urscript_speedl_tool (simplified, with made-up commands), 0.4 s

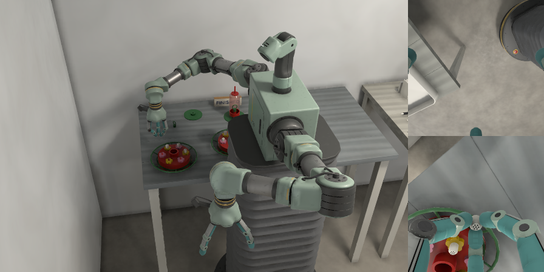R -243 1269 1684, 0 100 0, 83 0 55, 10, tips 0 -13 146, 12 6 146, -11 6 146. L 41 1035 858, 0 100 0, -15 0 99, 142, tips 0 82 147, 71 -41 147, -71 -41 147. Base. Camera 1352, -1 61 79, 100 2 0

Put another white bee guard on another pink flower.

right: speedl(in_tool([-0.175, -0.076, -0.017, 0.00, -0.01, -0.22]), a=5)
right: rq_move(255)
right: set_thumb([0.000, 0.000, 0.000])
right: set_index([0.000, 0.000, 0.000])
right: set_middle([0.000, 0.000, 0.000])
left: speedl(in_tool([0.000, -0.001, 0.000, 0.00, 0.00, 0.00]), a=5)
left: rq_move(0)
left: set_thumb([0.000, 0.000, 0.000])
left: set_index([0.000, 0.000, 0.000])
left: set_middle([0.000, 0.000, 0.000])
set_base([0.000, 0.000, 0.000])
